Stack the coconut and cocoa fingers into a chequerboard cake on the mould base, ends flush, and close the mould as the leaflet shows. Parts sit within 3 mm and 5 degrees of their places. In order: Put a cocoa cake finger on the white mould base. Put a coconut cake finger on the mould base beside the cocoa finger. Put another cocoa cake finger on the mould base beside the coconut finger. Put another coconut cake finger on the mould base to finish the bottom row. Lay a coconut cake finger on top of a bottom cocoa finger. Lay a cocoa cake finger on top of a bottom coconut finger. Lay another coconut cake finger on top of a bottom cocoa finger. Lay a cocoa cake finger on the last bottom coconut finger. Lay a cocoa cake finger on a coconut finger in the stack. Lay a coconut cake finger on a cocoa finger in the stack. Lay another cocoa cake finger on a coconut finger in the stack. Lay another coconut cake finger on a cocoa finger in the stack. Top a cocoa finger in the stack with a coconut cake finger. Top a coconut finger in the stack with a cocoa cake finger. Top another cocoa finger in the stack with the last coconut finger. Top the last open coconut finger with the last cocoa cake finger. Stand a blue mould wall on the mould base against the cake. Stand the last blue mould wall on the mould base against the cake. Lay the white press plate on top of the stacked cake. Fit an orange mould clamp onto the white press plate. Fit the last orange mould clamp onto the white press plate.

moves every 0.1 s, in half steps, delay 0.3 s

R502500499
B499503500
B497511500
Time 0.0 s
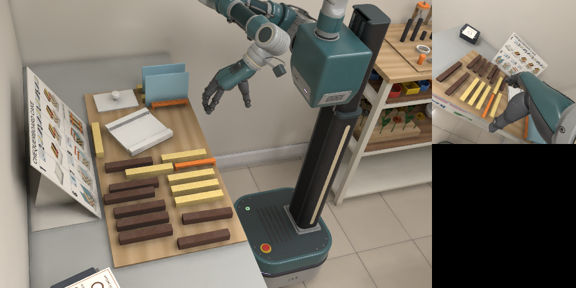C543 R528708507501600500405501470096t515488623i521606624m504606625r487607622l472604602e515663588

B494523500
B491536500
B489547500
B487555501
B485560501
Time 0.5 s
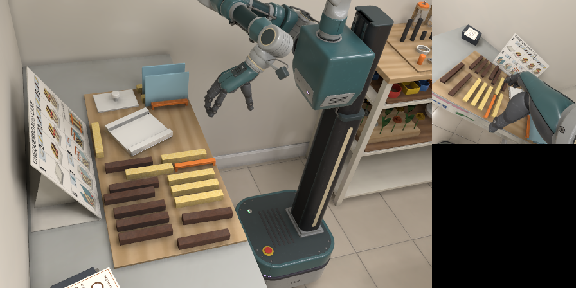C543 R531708503501600500405501470096t515488623i521606624m504606625r487607622l472604602e517663585

B484563500
B484564500
B485562500
B486558500
B487553500
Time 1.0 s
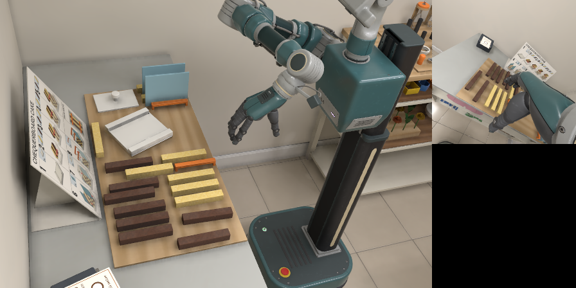C543 R547708476501600500405501470096t515488623i521606624m504606625r487607622l472604602e532663560

B489545500
B491535500
B494523500
B497512500
hold
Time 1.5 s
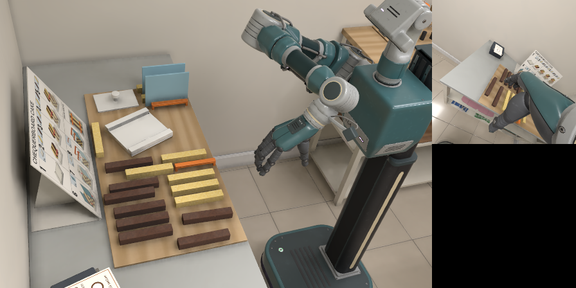C543 R562708451501600501405501470096t515488623i521606624m504606625r487607622l472604602e547663535

hold
hold
hold
hold
hold
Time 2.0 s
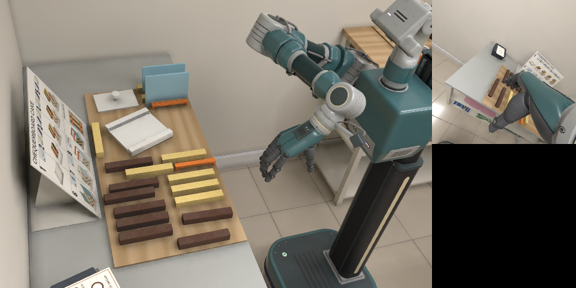C543 R564708448501600500405501470096t515488623i521606624m504606625r487607622l472604602e551663529

Rr500497501
Ri501500500m501500500r500476499l501488505
Ri502500500m502500500r501442481l505457504
Rr502440455l507437481
Ri502500500r502462451l505450456
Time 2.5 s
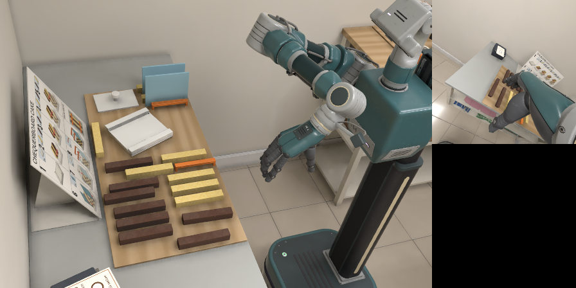C543 R564708447501600500405501470096t515488623i521606624m504606625r487605622l472604602e551663529

Rr501489467l503477458
Rr501499488
Rl500501491
Rr501500498l500501496
R502502499499500498500r500500498l500501497
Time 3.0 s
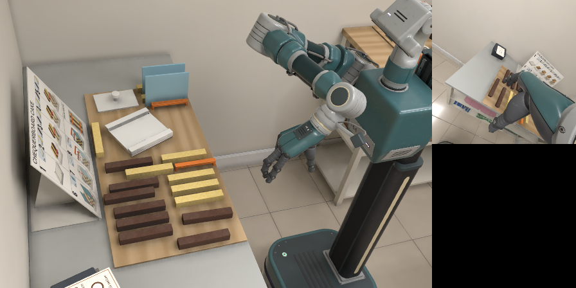C543 R564708447501600500405501470096t515488623i524605624m506606625r489540571l478538566e551663529

R507506496498502493500r500500496
R512510495496504486500e494508505
R517512491491506481500r500500498e494508507
R522514490487508473500e492510512
R527516487485510464500e488520511
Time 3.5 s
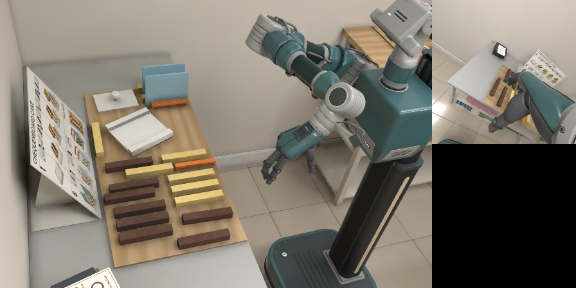C543 R565709447504600499405504470096t515488623i524605624m506606625r490540567l478539560e551663529

R532516484483514458500e488522513
R537514480481518451500e485526514
R542508477479522444500e485528516
R545502474479526437500e484532520
R544490471479532431500e483534522
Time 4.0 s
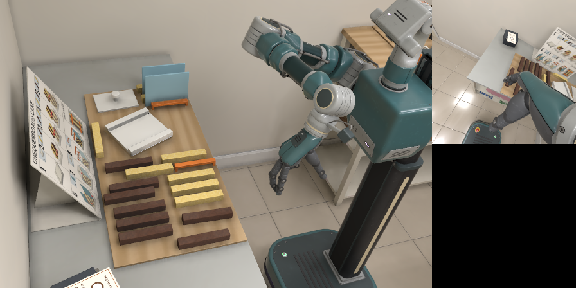C543 R572713443532594486407529478096t515488623i524605624m506606625r490540566l478539560e548667531

R541478468479536423500e482538524
R533466466479542415500e483540530
R520454462480548406500e483548530
R501440461484554399500e483548535
R480430461486558392500e485554531
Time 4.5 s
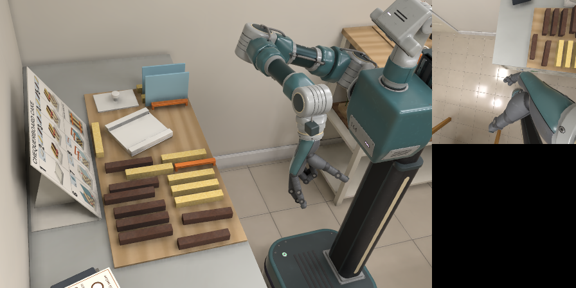C543 R585709435571555457435576491096t515488623i524605624m506606625r490540566l478539560e544674536

R453426463490560386500e487554538
R422426469492562379500e489556536
R390432476496564372500e491562537
R359446483498566366500e494562542
R335466495498566360500
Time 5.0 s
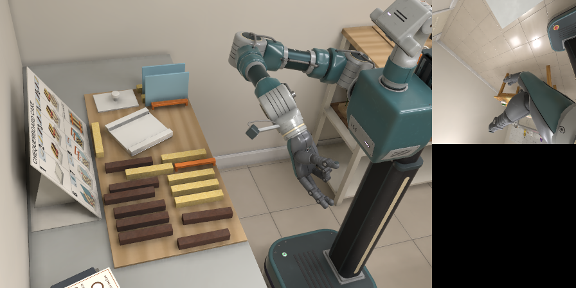C543 R579690424556483419520598493096t515488623i524605624m506606625r490540566l478539560e541686544

R317486504497566355500
R311502513496562351500
R313514518493560348500
R325524521488558344500
R345538525481556344500
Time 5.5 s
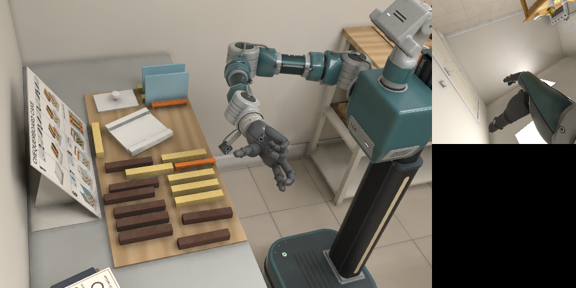C543 R536679421464471412589519457096t515488623i524605624m506606625r490540566l478539560e539699553

R366550531474556346500
R387566537472558348500e499504481
R408578544471562352500e500502479
R434586545470564355500e500500479
R462592545471568360500e501498482
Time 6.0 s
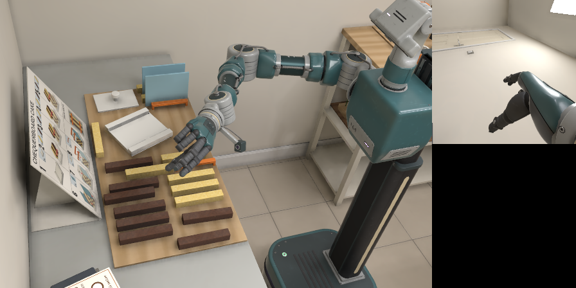C543 R493692428435546439511427433096t515488623i524605624m506606625r490540566l478539560e539701553

R486592546473572365500e500494479
R512584545479572373500e499490481
R533578543486572379500e500494479
R548566541493572383500e500492479
R561554539499570389500e500492479
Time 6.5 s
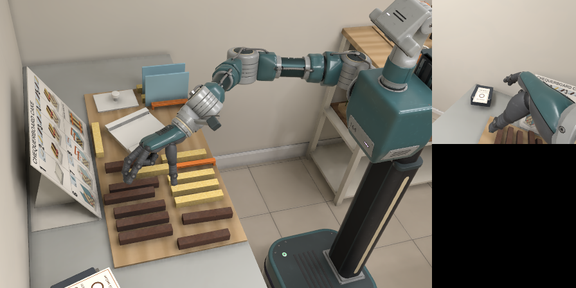C543 R482716440493583444405477477096t515488623i524605624m506606625r490540566l478539560e539701549

R572540538510566397500e500492477
R575528537519560408500
R567520534533556424500
R539518530544548457500
R503512526548534491500e512436451
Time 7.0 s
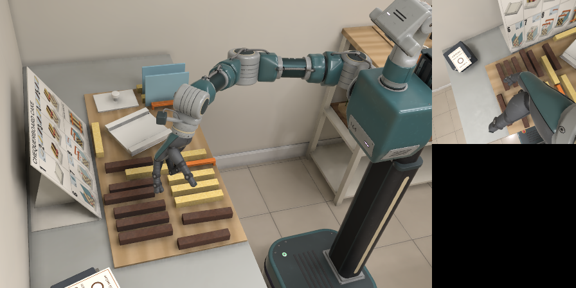C543 R497731451533567434434567534096t515488623i524605624m506606625r490540566l478539560e540700545

R474504524545522517500e514426454
R459490525540516528500e516440455
R459484525535514529500e516458455
R461478526531514528500e516462461
R463472527527514529500e514466467
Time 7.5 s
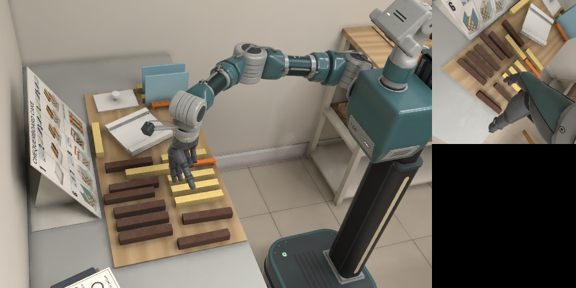C543 R500735459525582449465557575096t515488623i524605624m506606625r490540566l478539560e541690535

R467468526524512526500e515470471
R470466523522510525500e514476473
R475466520518510522500e514478475
R480470517515508519500e512482481
R485472514510506515500e507486483
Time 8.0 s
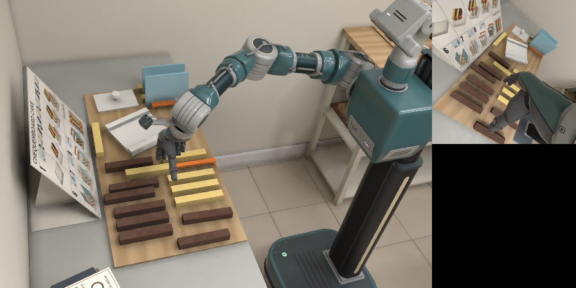C543 R488729467499595470465528589096t515488623i524605624m506606625r490540566l478539560e545680527

R489480509509506511500e511492484
R494484507506504508500
R499492502
R502496501501500502500
hold
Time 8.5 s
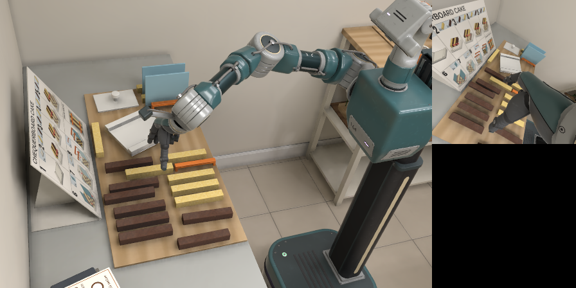C543 R482723471484597481468513594096t515488623i524605624m506606625r490540566l478539560e548674523

hold
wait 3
R506500500
hold
R504498501
hold
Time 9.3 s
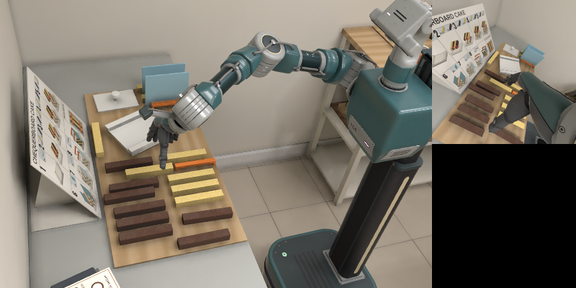C543 R482722471482597482468512594096t515488623i524605624m506606625r490540566l478539560e548674523

hold
R502520499t500504501i500493501m500496500
R502544499t500509501i500488501m500491500
R502568499t500511501i500486501m500488500
R502580499t500513500i500488500m500488500
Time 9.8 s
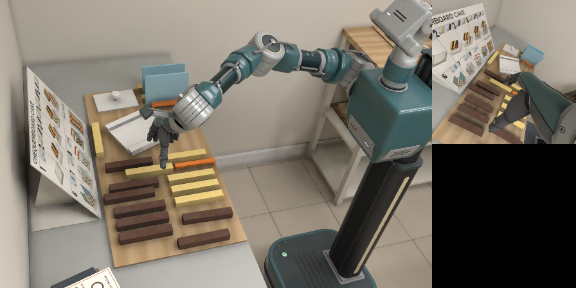C543 R482723471482597482468512594096t515488623i524605624m506606625r490540566l478539560e548674523

R502590499t500512500i500489500m500488500
R502594499t500513500i500489500m500488500e493544494
R502596499t500514500i500489500m500488500
R502592499t500512500i500495500m500488500
R504590499t500503500i500495500m500495500
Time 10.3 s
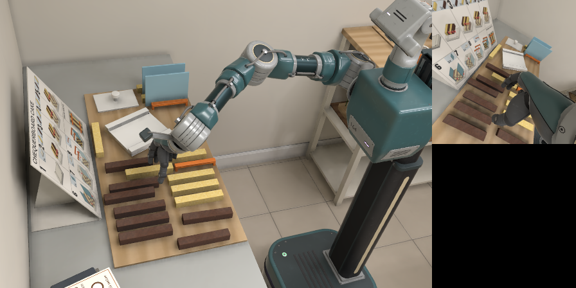C543 R482742471483597482468512594066t515506624i524585626m506589625r490540566l478539560e545682524

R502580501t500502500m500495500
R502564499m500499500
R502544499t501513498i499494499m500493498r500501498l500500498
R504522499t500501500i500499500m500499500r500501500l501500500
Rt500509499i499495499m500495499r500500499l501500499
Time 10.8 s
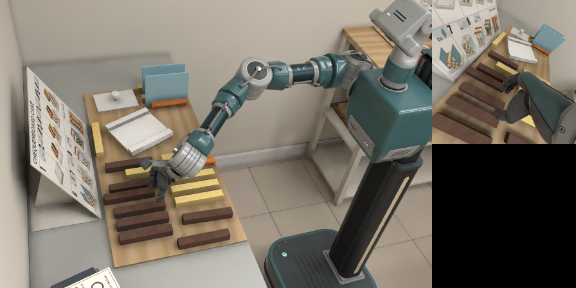C543 R482765471483597482468512594044t515517624i524575626m506576625r490540566l478539560e544694523

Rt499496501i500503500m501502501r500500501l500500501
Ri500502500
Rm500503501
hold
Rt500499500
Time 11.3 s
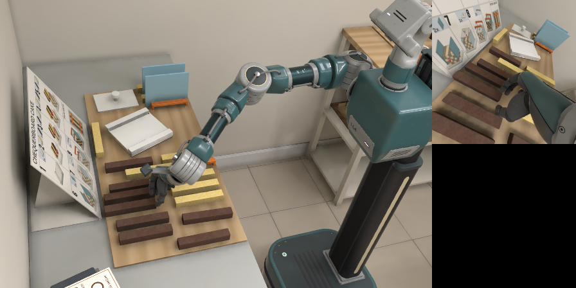C543 R482769471483597482468512594034t515523624i523572625m506572625r490540566l479539559e544698522

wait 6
R500488500501502504500
R494478500501502511500
R487480500503504518500
R482494499506504523500
R480504498506504523500
R480508498506504523500
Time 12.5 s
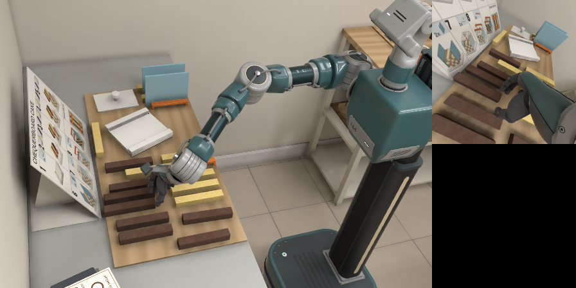C543 R481767471479596482469511594039t515520624i523574625m506574626r490540566l478539560e544697522

R485510500505504518500
R492514500502502513500
R498510499
hold
hold
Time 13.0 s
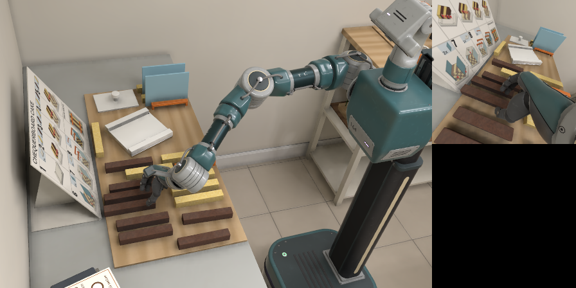C543 R475768471462592487471501596039t515520624i523574625m506574626r490540566l478539560e546700518

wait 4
R502498501
hold
R502498501
hold
hold
R504520499502500501500t500505500i500496500m500495500e504532495
R505540497e507548490
R506546493t500505500i500496500m500495500e510554486
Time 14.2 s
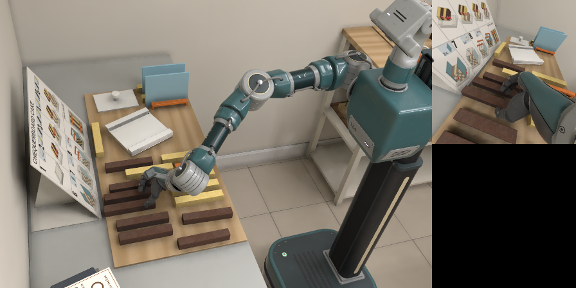C543 R474769471459590487471500596039t515520624i523574625m506574626r490540566l478539560e546701518

R507530490t500505500i500496500m500494500e510542482
R509518492t500504500i500496500m500495500e508526486
Rt500504500i500496500m500495500e505516491
Rt500505500i500495500m500494500
Rt500499500i500495500m500500499
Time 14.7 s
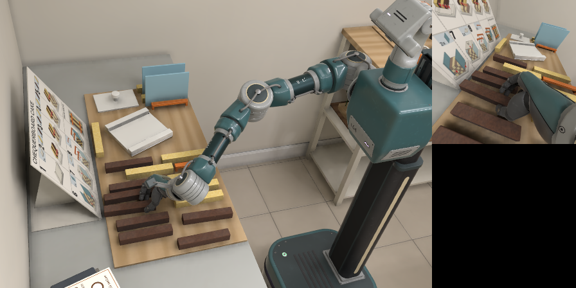C543 R475777470459591488471499596026t515526624i523568625m506567626r490540566l478539560e547709516

Rt500503499i500499500m500498499
Rt501508498i500499499m500497498r500500498l501500498
Rt501513497i500498499m500495499r500500497
Rt501511497l501500497
R502498501i499495499m500494498r500500497l501500497
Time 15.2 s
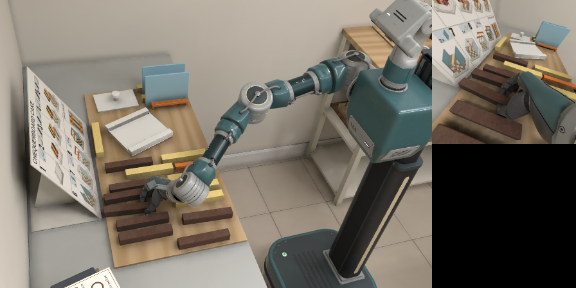C543 R475778470459590488471500596022t515527625i524565626m506564625r490540566l478539560e548711516

Rr500500497
Rl500500498
Rt500508498r500500497l500500498
hold
R504494501r500500497l500501498
R503474503e495496509
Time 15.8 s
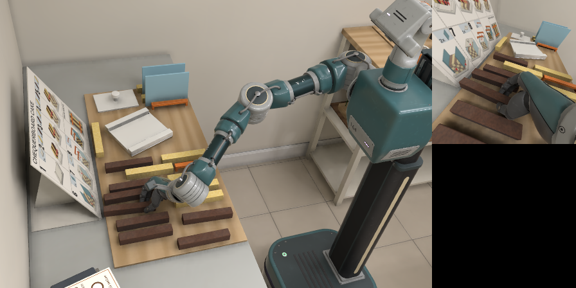C543 R475778470459590488471500596017t515531624i523564625m507562625r491540560l479539555e548711516

R503452511e489484530
R503438538500494500500r499501499l500501498
R504440566500490500500
R501460594500486500500
R503480609501484498500r500501499l500501499e478468631
R503494616501482498500e488478632
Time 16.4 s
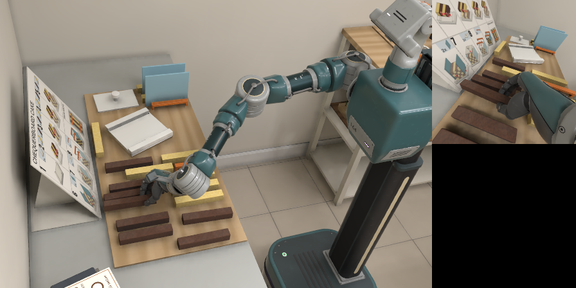C543 R475770473459590487470500595017t515531624i523564625m507562625r490540558l479540552e544707523

R504498614500482500500e502482628
R504502614500484500500r500502499e512488622
R504502614502484499500e520488616
R503504616502482499500e529492615
R503500616500482500500e537490613
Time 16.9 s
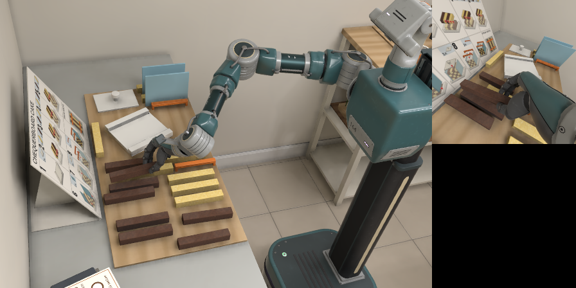C543 R475764500461590482456500590017t515531624i523564625m507562625r490542556l478542551e540699557

R505502616500482500500
R504498614500484500500
R504500607500484500500
R503502595500486500500e553500580
R503506574500488500500e542496556
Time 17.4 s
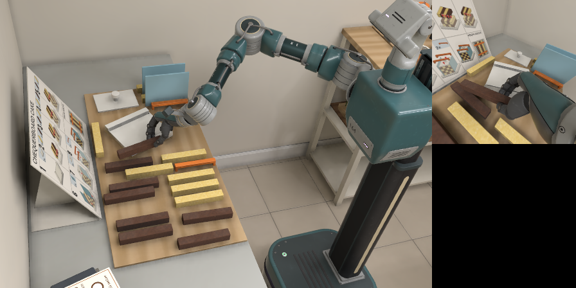C543 R475765529465590476443499582017t515531624i523564625m507562625r490543556l478542550e548696587

R502510549500492500500e526500533
R501510523
R502502507
hold
hold
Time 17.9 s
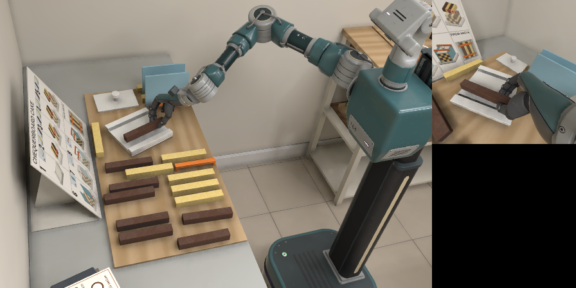C543 R476766551468590472434500575017t515531624i523564625m507562625r490543556l478542550e559696605

hold
hold
R503510497496492507500
R504522495492484514500
R505526497
R504516499
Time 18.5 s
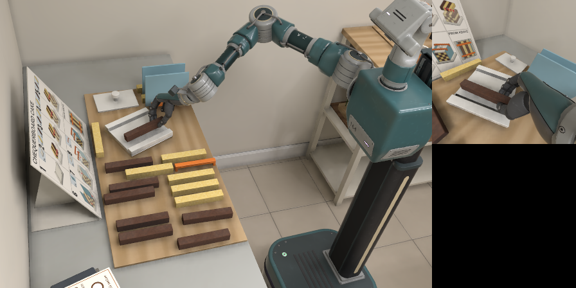C543 R476767552468590472434500575017t515531624i523564625m507562625r490543556l478542550e560697606

R503508497499498502500
R502506499
hold
hold
Rt500505499i500497499m499496499
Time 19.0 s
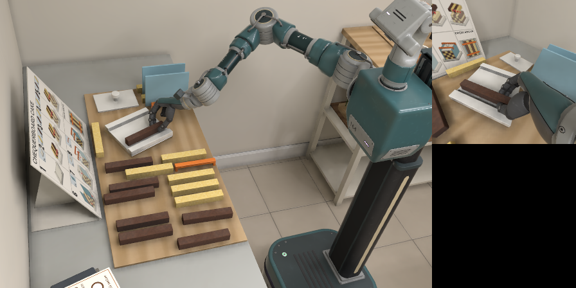C543 R476771551464587466428498570017t515531624i523564625m507562625r490543556l478542550e562700608

Rt500502500i500499500m500499500
R502500499t500499500i500501500m500501500
Rt500499500i500502500m500502500
Rt500498500i500502500m500502500
Rt500497500i500503500m500502500
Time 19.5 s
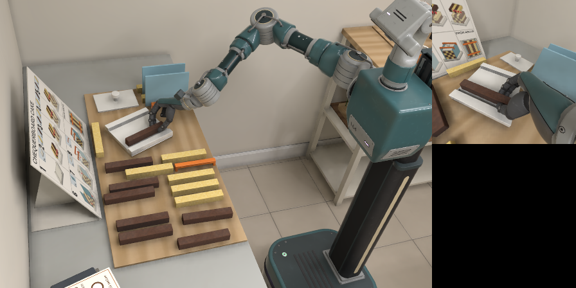C543 R476772551464587466428498570018t515530624i524564625m506562625r490543556l478542550e562700608

Rt500493500i500505500m500507500r500499501l500499501
Rt499488500i500508500m500510500r500499502l501497503
Rt499486500m500508500r500498506l500499504
Rt499485501r500499504l500499503
Rt498485501r500499506l500500506
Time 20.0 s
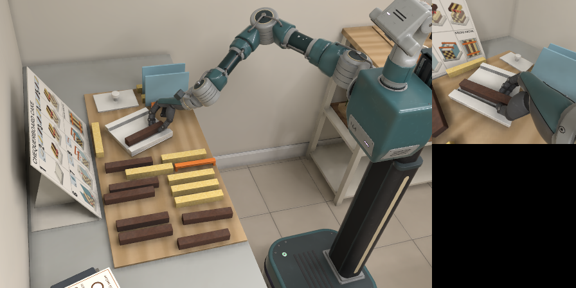C543 R476772552464587466428498570025t516528623i524569625m506568625r490543556l478541551e562700608

Rt498485501r500499505
Rt497484501
Rt497483502
R506496493t497483502r500500501
R508482494t497482502
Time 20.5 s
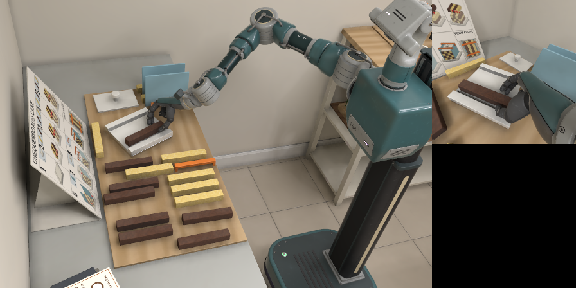C543 R475772552464587466429498570035t516524623i524574625m507574625r490540564l478539558e562700608

R510464495l501499501
R516450503t499501500
R523452507t501510500
R519470506t501512499
R508488502
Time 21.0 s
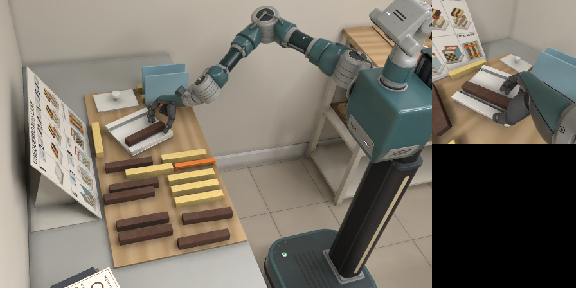C543 R476767551464587466428498570053t514506625i524574625m507574625r490540566l479539560e562699609

Rt501504500
hold
hold
hold
Rt504502500i500504500m500501501
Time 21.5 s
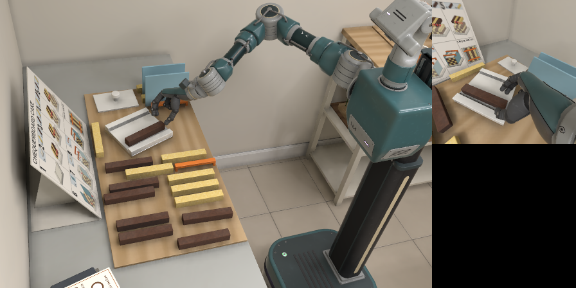C543 R479762552464587466428498570041t515519624i524574625m507574625r490540566l479539560e566697612

Rt528515498i501520500m500513503r500499505l500500501
Rt548537486i502541493m500538501r498509535l499500513
Rt548556469i503557477m499557491r494551554l492522540
Rt522564456i502547474m498558479r493595532l483565537
Rt494552461i501525482m498536482r495589501l480578513
Rt486530478i500509492m499516489r498556478l484560487
Rt491512491i500501499m499502498
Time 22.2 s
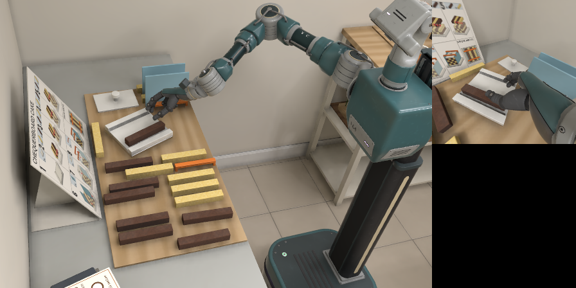C543 R479762552464587466428498570047t563551613i526615619m507611627r488549602l479539577e566697612

Rt497497505i501493507m500475514r500497502l498505495
Rt492488514i502482515m500420511r503447520l504478513
Rt483482518i502478517m501398471r506403496l514435509
Rt477480516i502482511m501424444r506410455l520421475
Rt481490505i501489506m501471449r503450442l515444454
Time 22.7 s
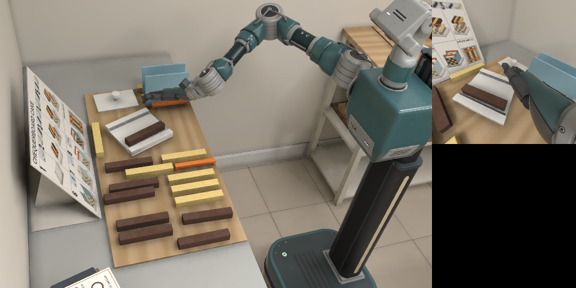C543 R479762552464587466428498570024t559601576i527639602m504641613r483641602l457619588e566697612

Rt490496501i500491504l508481461
Rt497498499m500500493l503500485
Rt500497500m500501495r500501494l501501495
Ri498505498
Ri498505498
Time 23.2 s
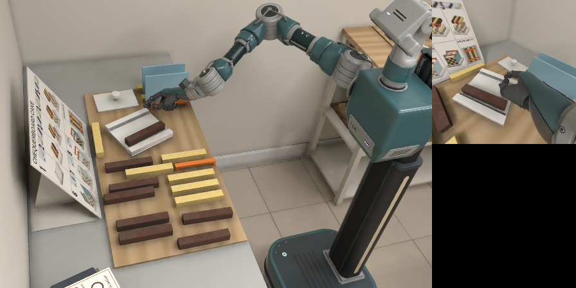C543 R479762552464587466428498570000t533581595i529614620m506539569r490537565l477536561e566697612

Ri498505498l500500499
Ri497505498
Ri497505498
Ri498503498
Ri499502499
